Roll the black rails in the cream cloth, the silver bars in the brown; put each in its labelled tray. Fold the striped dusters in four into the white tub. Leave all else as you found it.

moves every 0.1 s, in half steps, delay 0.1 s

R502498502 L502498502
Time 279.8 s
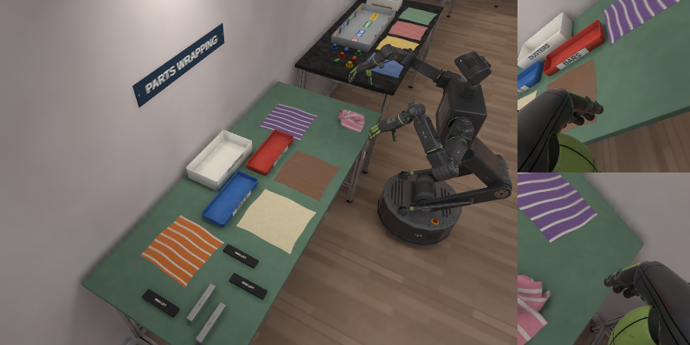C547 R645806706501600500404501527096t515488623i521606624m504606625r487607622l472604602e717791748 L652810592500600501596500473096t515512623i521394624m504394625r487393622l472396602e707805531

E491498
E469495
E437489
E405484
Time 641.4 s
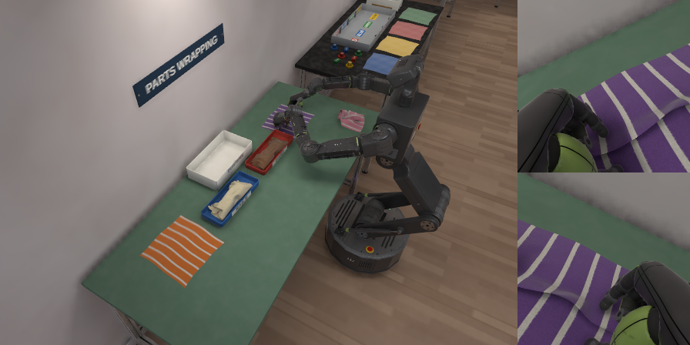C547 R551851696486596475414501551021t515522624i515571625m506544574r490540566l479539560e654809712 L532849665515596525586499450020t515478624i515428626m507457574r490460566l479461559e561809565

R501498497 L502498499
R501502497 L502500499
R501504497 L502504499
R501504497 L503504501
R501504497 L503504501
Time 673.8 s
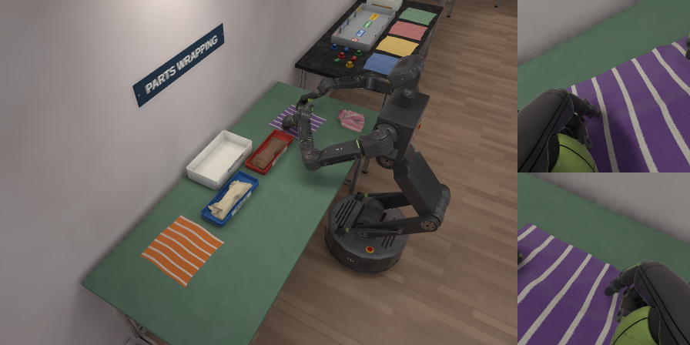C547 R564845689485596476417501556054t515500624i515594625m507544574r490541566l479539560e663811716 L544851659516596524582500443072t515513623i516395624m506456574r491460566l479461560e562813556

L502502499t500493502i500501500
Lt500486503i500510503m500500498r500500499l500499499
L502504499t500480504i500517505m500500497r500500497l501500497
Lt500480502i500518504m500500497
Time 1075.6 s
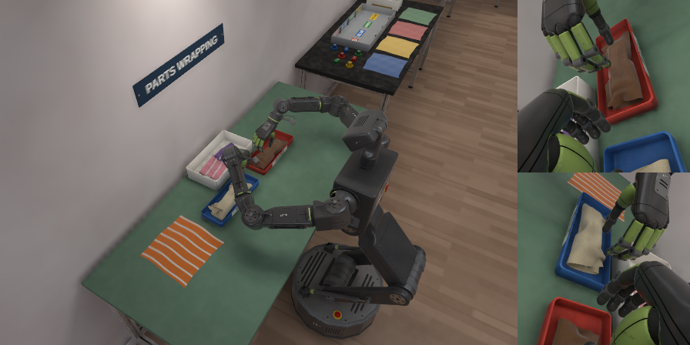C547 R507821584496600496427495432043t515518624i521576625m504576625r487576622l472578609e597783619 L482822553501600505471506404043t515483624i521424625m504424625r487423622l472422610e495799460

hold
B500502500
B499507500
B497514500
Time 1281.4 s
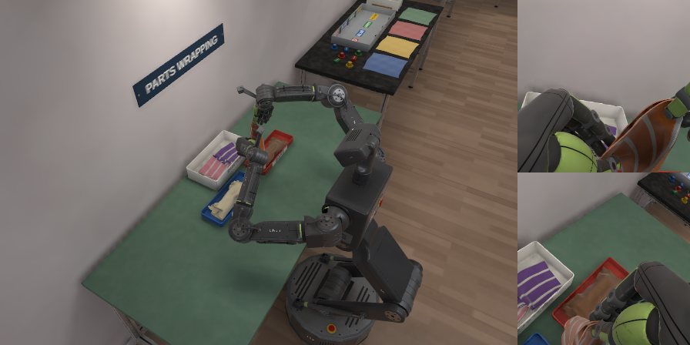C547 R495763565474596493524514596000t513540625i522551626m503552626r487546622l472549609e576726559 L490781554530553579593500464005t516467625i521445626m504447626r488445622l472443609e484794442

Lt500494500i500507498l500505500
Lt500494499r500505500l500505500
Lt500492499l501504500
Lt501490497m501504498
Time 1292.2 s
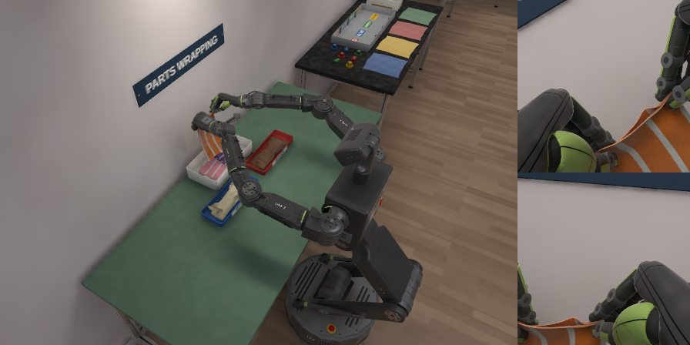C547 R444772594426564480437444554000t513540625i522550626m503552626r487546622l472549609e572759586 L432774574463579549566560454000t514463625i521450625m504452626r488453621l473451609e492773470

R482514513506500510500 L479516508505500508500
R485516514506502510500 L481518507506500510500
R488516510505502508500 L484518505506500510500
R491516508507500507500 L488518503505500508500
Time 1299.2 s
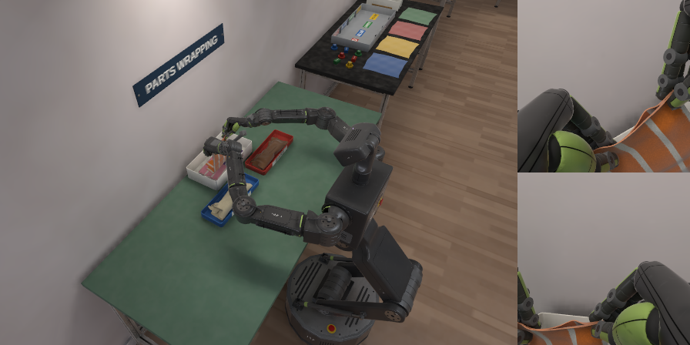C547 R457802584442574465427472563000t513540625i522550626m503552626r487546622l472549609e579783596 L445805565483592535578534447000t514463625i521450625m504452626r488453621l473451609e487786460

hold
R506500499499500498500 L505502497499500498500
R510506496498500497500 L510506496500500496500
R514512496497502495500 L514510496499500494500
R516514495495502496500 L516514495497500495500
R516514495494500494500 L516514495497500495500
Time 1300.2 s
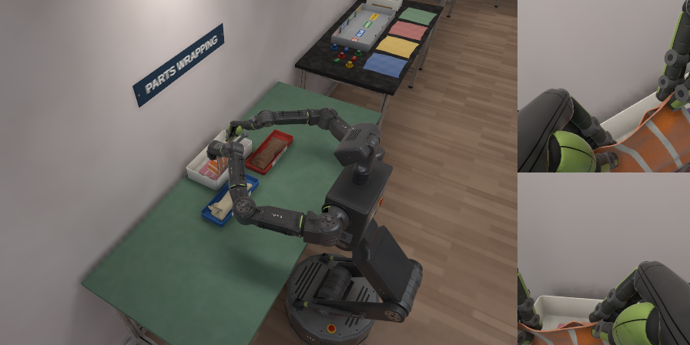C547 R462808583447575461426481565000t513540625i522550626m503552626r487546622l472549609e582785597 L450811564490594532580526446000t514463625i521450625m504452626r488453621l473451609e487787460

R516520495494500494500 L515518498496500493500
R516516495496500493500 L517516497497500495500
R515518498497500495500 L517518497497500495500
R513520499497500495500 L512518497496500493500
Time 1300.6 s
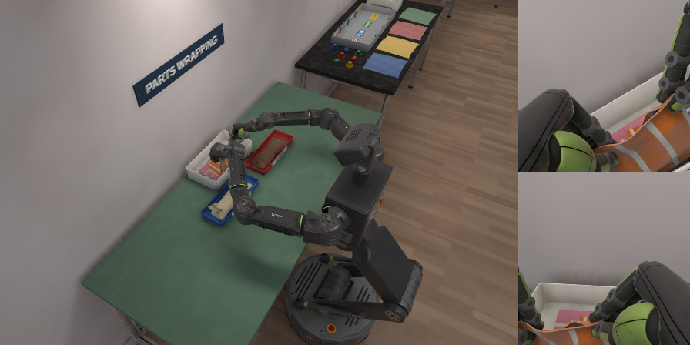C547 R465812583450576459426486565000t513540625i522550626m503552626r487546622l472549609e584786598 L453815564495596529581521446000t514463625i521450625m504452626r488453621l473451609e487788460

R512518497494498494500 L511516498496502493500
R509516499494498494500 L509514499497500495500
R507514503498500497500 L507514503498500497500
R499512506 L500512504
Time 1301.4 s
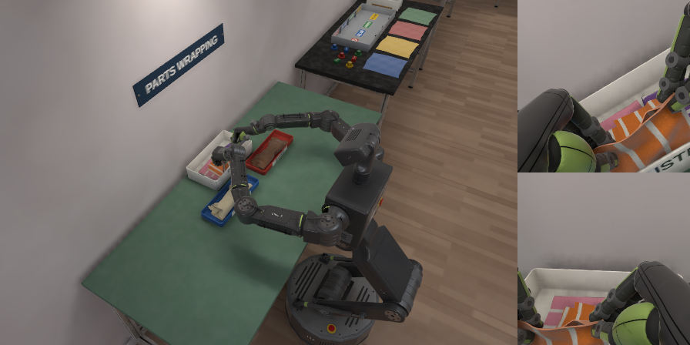C547 R466820585453576456425491565000t513540625i522550626m503552626r487546622l472549609e584790598 L455823566499597526582515445000t514463625i521450625m504452626r488453621l473451609e489791463

R484508512e485498491 L488508510502500503500
R485508510504502502500 L486506509503500505500
R485508510507502503500 L486506509503500505500
R485508510507502503500 L486506509503500505500
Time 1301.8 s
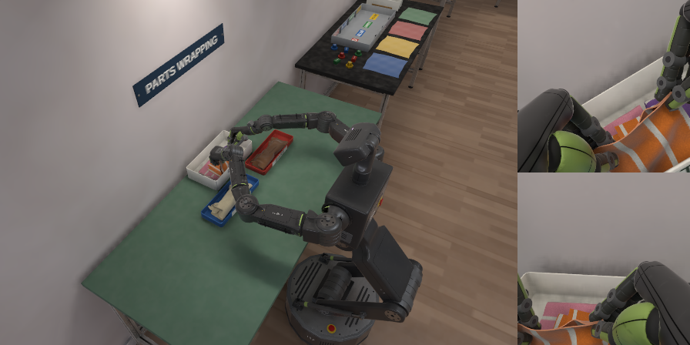C547 R461823589451577458425488565000t513540625i522550626m503552626r487546622l472549609e580790596 L451825569496596528581519445000t514463625i521450625m504452626r488453621l473451609e490792466

R485508510507500503500 L488506507503500505500
R485508510507500503500 L487506506503500505500
R485508510 L487508506505500504500
R486510509506502501500 L487508506505500504500
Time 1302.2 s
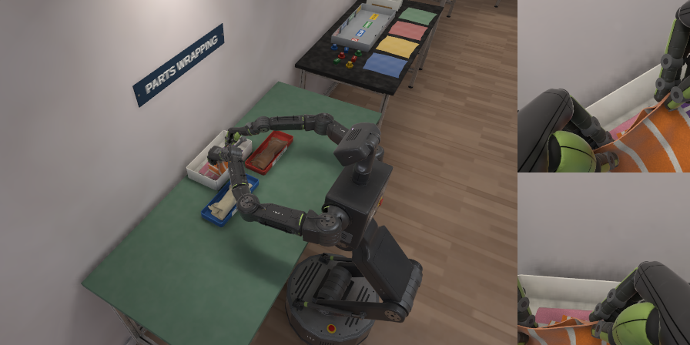C547 R458825591450577461425484565000t513540625i522550626m503552626r487546622l472549609e577791594 L448826571493595530581523445000t514463625i521450625m504452626r488453621l473451609e491793468

R488510507507502503500 L488508507503500505500
R487512506507502503500 L489510505503500505500
R488514507507500503500 L490512504503500505500
R487514506507500503500 L490512504503500505500
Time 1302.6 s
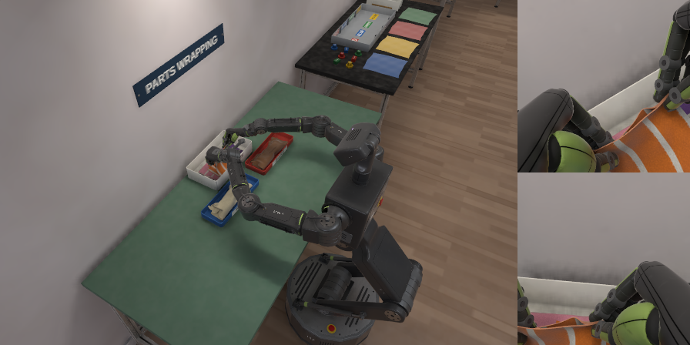C547 R454829594448578465426480564000t513540625i522550626m503552626r487546622l472549609e574794591 L444829573490594533580527446000t514463625i521450625m504452626r488453621l473451609e492795470

R490512506507502503500 L490512504503500505500
R493510504 L492508503
R495506503503500501500 L496504500501498502500
R498502501 L499502498
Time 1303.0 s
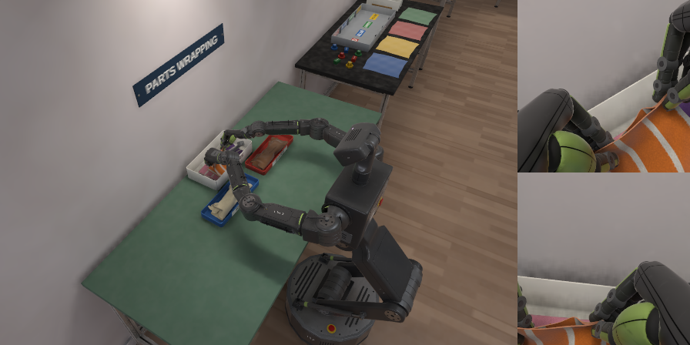C547 R452832595447579468427477564000t513540625i522550626m503552626r487546622l472549609e572795590 L442832575488593534579530446000t514463625i521450625m504452626r488453621l473451609e493797471

L501500497501500502500
hold
hold
R505500497 L501500494499500498500
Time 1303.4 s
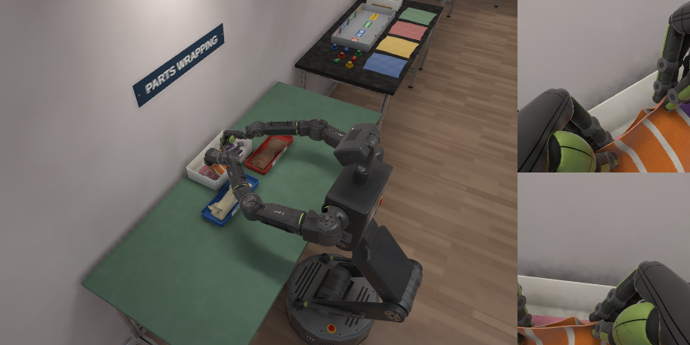C547 R451832596447579468427476564000t513540625i522550626m503552626r487546622l472549609e571795589 L442832575487593534579531447000t514463625i521450625m504452626r488453621l473451609e493797472

R505504497498500497500 L503502493497500495500
R507508496495500496500 L506506494496500493500
R506508494494500494500 L506508494495500492500
R507510496495500492500 L506508494494500490500
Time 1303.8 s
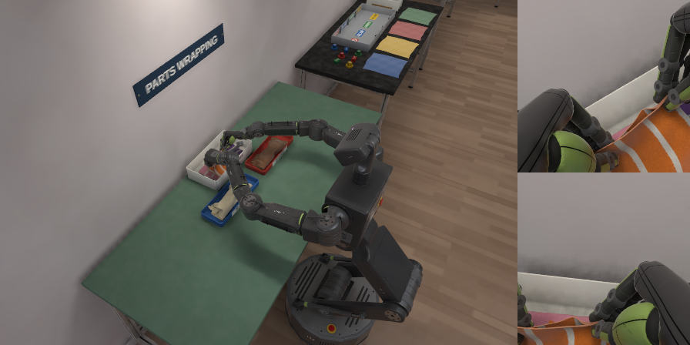C547 R452834595448579467426479564000t513540625i522550626m503552626r487546622l472549609e571796589 L442834574489594532580528446000t514463625i521450625m504452626r488453621l473451609e493797472

R507510496496500493500 L506506494495500492500
R508512495494500494500 L506508494495500492500
R507512493494500494500 L505510492494500490500
R507510493496500493500 L506508494492500491500
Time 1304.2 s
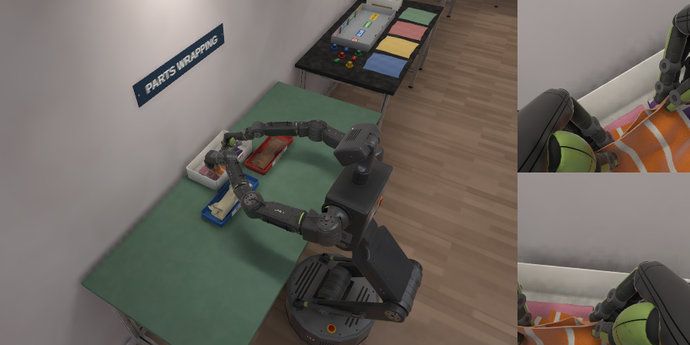C547 R453837594452580463425485565000t513540625i522550626m503552626r487546622l472549609e570796588 L443836574496596528582519446000t514463625i521450625m504452626r488453621l473451609e495796475

R507510496496500493500 L506506494493500493500
R505508497496500493500 L506504494497500495500
R505504497 L504504495498500497500
R505500497499500498500
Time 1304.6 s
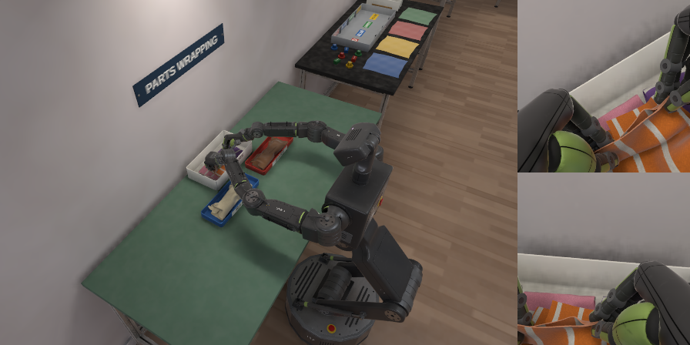C547 R454840594457581460425492565000t513540625i522550626m503552626r487546622l472549609e569797587 L445838573502597524583512445000t514463625i521450625m504452626r488453621l473451609e496796477

hold
hold
hold
R500496500502500503500 L499498498503500501500
R495498503504500507500 L496498500505500504500
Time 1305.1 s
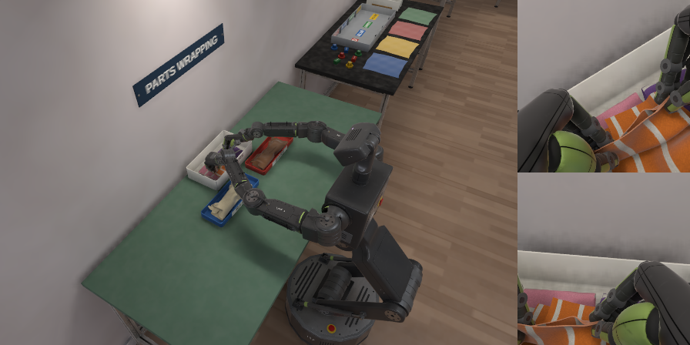C547 R454840593457581460425493565000t513540625i522550626m503552626r487546622l472549609e569797587 L445839573503597523583511445000t514463625i521450625m504452626r488453621l473451609e496796478

R493500507507502507500 L493500504507502507500
R493498507508502509500 L492502505508502509500
R493498507508500509500 L492504505508500509500
R493500507509500511500 L492504505509500511500
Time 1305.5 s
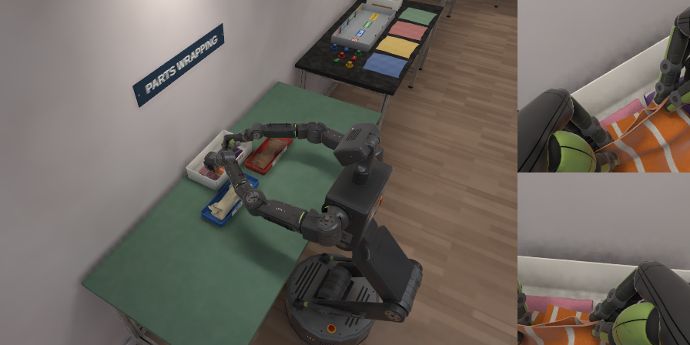C547 R452840595452580463426486565000t513540625i522550626m503552626r487546622l472549609e569798587 L443839575499596528582517445000t514463625i521450625m504452626r488453621l473451609e497797477

R493502507509500511500 L492506505509500511500
R495506508510500508500 L492508505508500509500e505502504
R495506508510500508500 L493508504508500509500e503504505
R494506506508502509500 L493506504508500509500
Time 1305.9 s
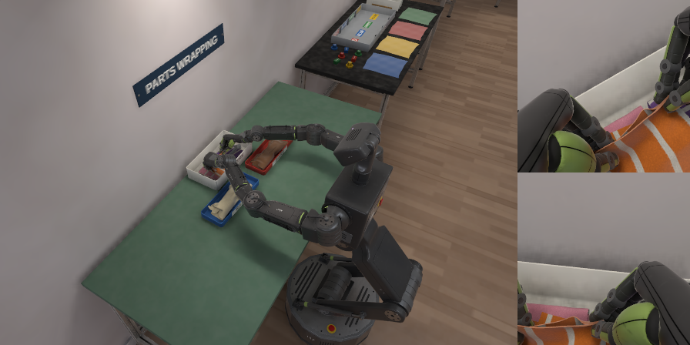C547 R450841597447579468427476564000t513540625i522550626m503552626r487546622l472549609e568800585 L440841577492594534580526446000t514463625i521450625m504452626r488453621l473451609e497799477

R496506505505502508500 L497508502507500507500
R499504503503500505500 L499506498
L501502497502500503500
hold
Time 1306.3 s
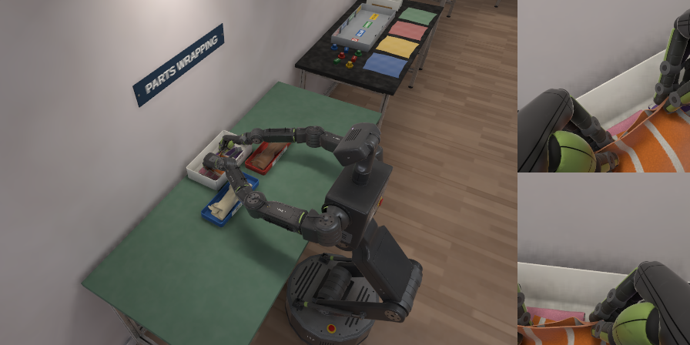C547 R448843599443577472428469563000t513540625i522550626m503552626r487546622l472549609e567803584 L439843579487592538578533447000t514463625i521450625m504452626r488453621l473451609e498801478

hold
hold
R502496499503500501500t504518493i499491496m501495497r500502500l500502500 L500498496t502482493i499509497m500504497r500498500l499498500
R500496500504500502500t503506497i499502500m500503499r500508500l499507501 L496498498501500502500t501493497i500496501m500495499r499491501l499494500
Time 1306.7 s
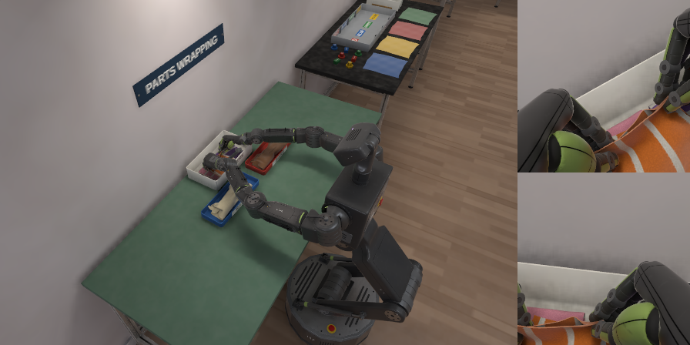C547 R448843599442577472428469562000t513540625i522550626m503552626r487546622l472549609e567803584 L439843579486591538578534448000t514463625i521450625m504452626r488453621l473451609e498801478

R500496500502500503500t502491499i499514501m500513500r500518500l499517501 L497496499t501506499i500487501m500483501r500484501l499484501
R501496497502500503500t502487499i500518501m500514499r499518500l500519500 L498496501501500502500t500512500i500484500m501486500r500480501l500483500
R500496496504500502500t503485499i500519499m500513499r501513500 L498496501504500502500t500515500i500482499m501485499r500487499
R500496496504500502500t501491500i500509499m500506500r501507500 L500498500t500508500i500492499m500493499l501493499
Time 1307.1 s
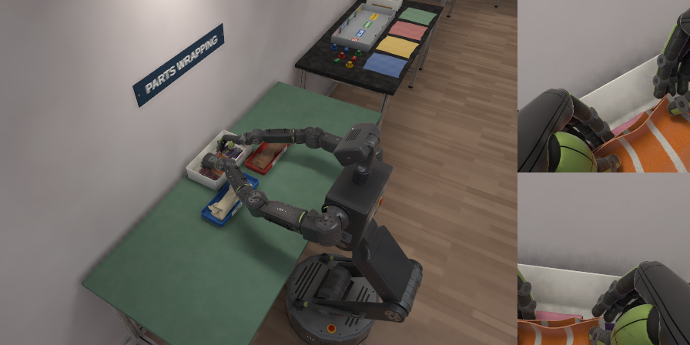C547 R447843600441576473429466562017t515531624i521563626m504564625r487564622l472566610e567803583 L437843579485591539578535448017t515469624i521437626m504438626r487435622l472435610e499801479

R498496497502500503500t500497500 L497498499501500502500l500496500
R498496497502500503500i500499500 L498498501i500502500
R501498497504500502500i500499500 L498498501502500503500
R501498497504500502500 L499496498
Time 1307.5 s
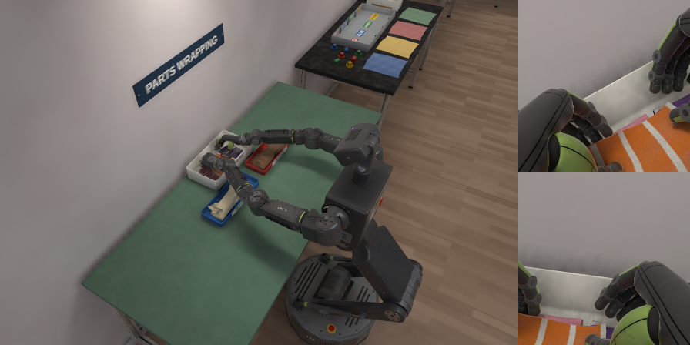C547 R446843601439575475430464561027t515526624i521569626m504568626r488568622l472570609e566804582 L436843580484590540577537448027t515474624i521432626m504432625r487432621l472430609e500801481

R501496497502500503500 L499498498501500502500
R501496497502500503500 L497498499502500503500
hold
R502496496
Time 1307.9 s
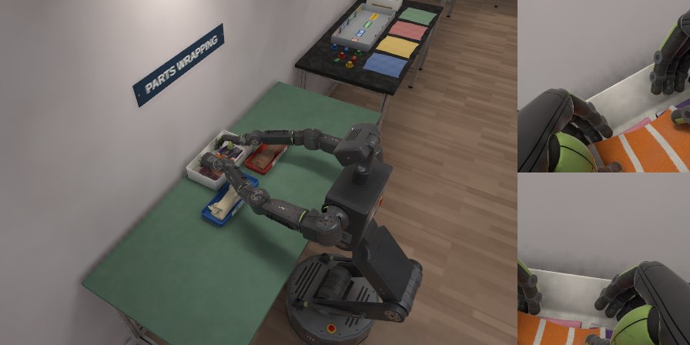C547 R445844601438575476430461560027t515526624i521568626m504568626r488568622l472570609e565804581 L434844581482589541576539449027t515474624i521432626m504432625r487432621l472430609e501801482

L505496497
hold
hold
hold
L506496494
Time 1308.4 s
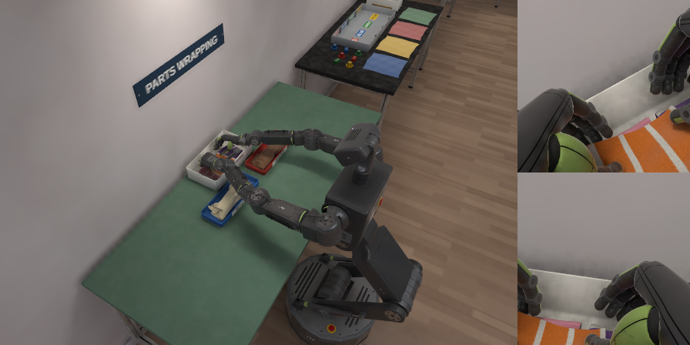C547 R445843601438575476430461560027t515526624i521568626m504568626r488568622l472570609e565804581 L435844581482589541576539449027t515474624i521432626m504432625r487432621l472430609e501801483

hold
L506496494
hold
hold
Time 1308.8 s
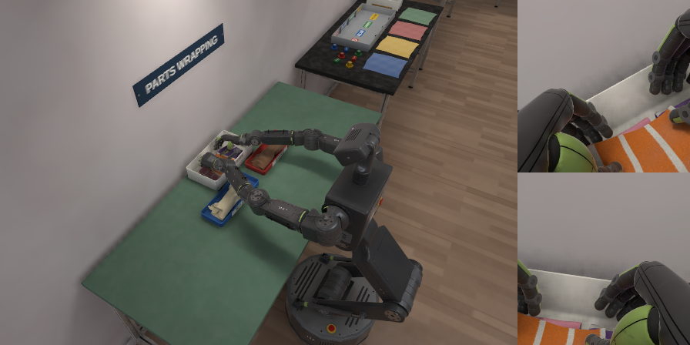C547 R445843601438575476430461560027t515526624i521568626m504568626r488568622l472570609e565804581 L435843581482589541576539449027t515474624i521432626m504432625r487432621l472430609e500801482

hold
R504488495 L501488497
R507476496503502501500 L499480498501500502500
R508466497 L497470499502502503500
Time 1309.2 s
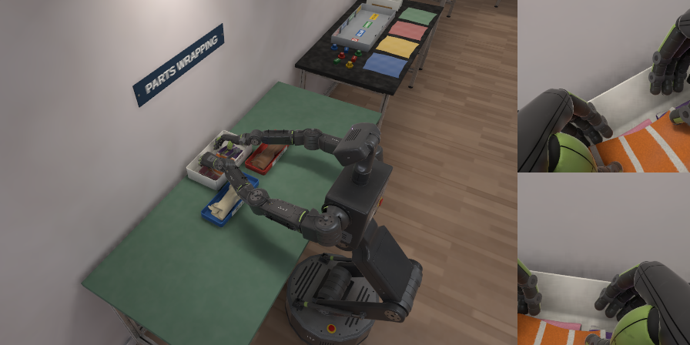C547 R445842601438575477430461560027t515526624i521568626m504568626r488568622l472570609e565804581 L435842581482589541576539449027t515474624i521432626m504432625r487432621l472430609e501801482

R509460499502500499500 L498464497504500502500
R511460498501500494500e506472513 L500462493502500499500
R512462497502500492500 L503464489498500497500
R517462497501498490500 L504462483497500495500
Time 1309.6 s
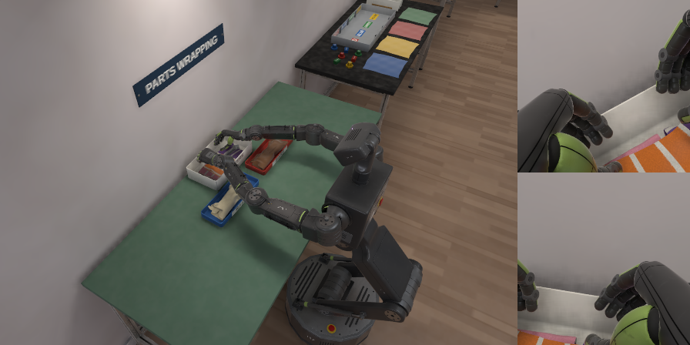C547 R446834602439576478430462560027t515526624i521568626m504568626r488568622l472570609e567799585 L434835581482589542576540449027t515474624i521432626m504432625r487432621l472430609e499798481

R521464496500496488500 L505464478497500492500
R526466496501498487500 L506464472496500490500
R526466493503498489500 L508464471495502492500
R527468495501498490500 L510466470495502492500
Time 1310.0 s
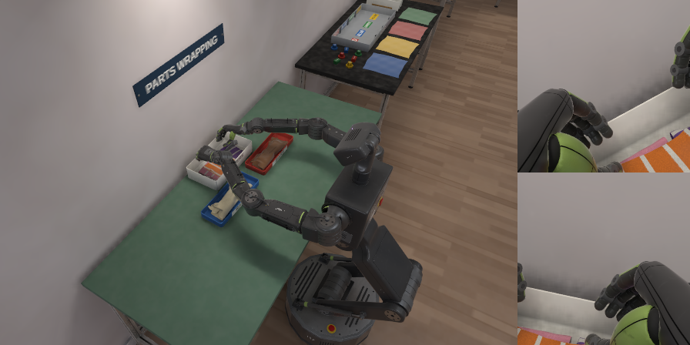C547 R451827602447582478425468558027t515526624i521568626m504568626r488568622l472570609e571792590 L435827575487591539578533447027t515474624i521432626m504432625r487432621l472430609e494794474

R527470495500496488500 L511470469495500492500
R528472492500496488500 L510472468496500493500
R526474493503496489500 L509474469497502492500
R526476493503496489500 L510476470496502490500
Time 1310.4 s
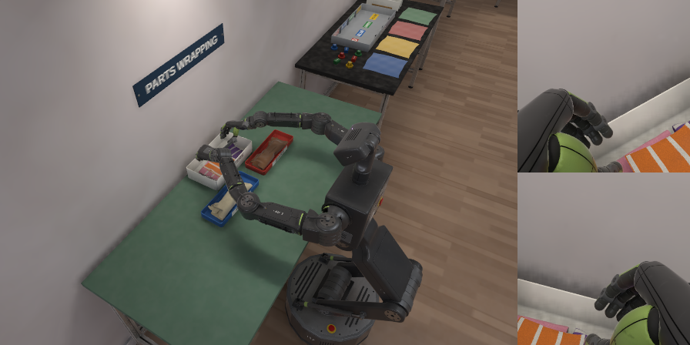C547 R457822601454586477422473557027t515526624i521568626m504568626r488568622l472570609e574789592 L437822570492593536580528446027t515474624i521432626m504432625r487432621l472430609e491792469

R526476493500496488500 L511476472495500492500e491480482
R527478490500496488500e507478507 L512478471495500492500
R527478490503496489500 L513478468495502492500
R530478491503496489500 L514478465495502492500
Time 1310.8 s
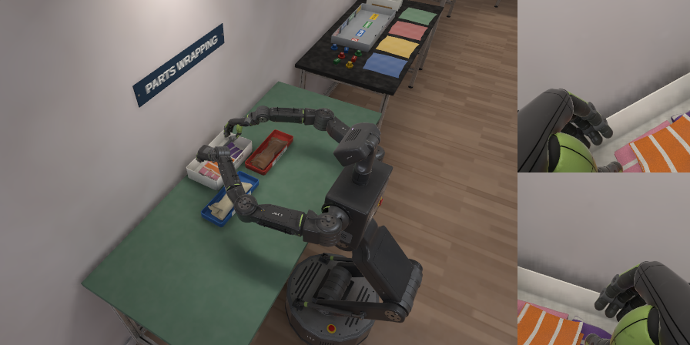C547 R462817600462590477418480554027t515526624i521568626m504568626r488568622l472570609e577784594 L439817564499594533581521445027t515474624i521432626m504432625r487432621l472430609e488788463

R530482488500494488500 L514480465495502492500
R530480488501494490500 L515482467495502492500
R530482488503496489500 L516484466496500490500
R530486488501496487500 L517486463496500490500
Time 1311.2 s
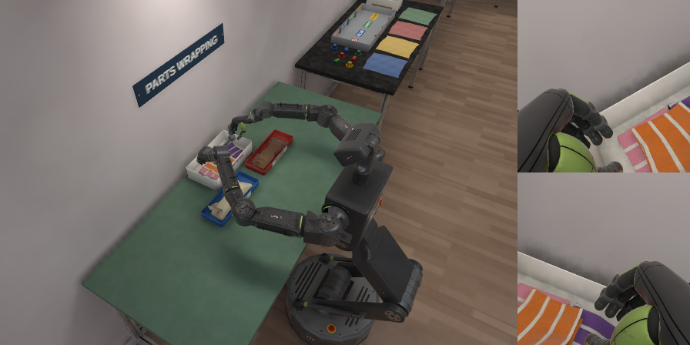C547 R469814598470593477415486551027t515526624i521568626m504568626r488568622l472570609e580781596 L442814556505595530581514443027t515474624i521432626m504432625r487432621l472430609e486786457

R530488488501496490500 L518488465495502492500
R524490490500496493500 L515490472
R518492491500498493500 L511492479498500497500
L505496490498500497500
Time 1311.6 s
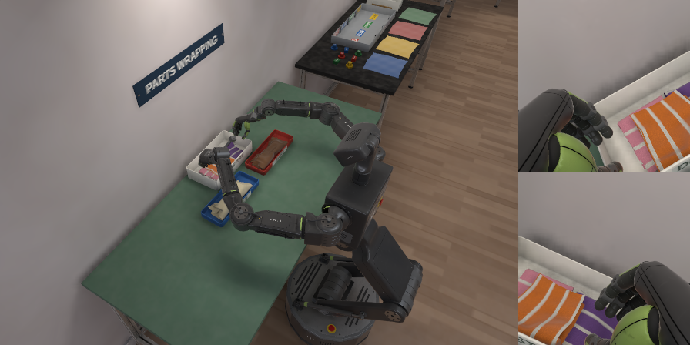C547 R475812596478595477413492549027t515526624i521568626m504568626r488568622l472570609e583778598 L446812549510596527582508443027t515474624i521432626m504432625r487432621l472430609e485786450

hold
hold
hold
hold
hold
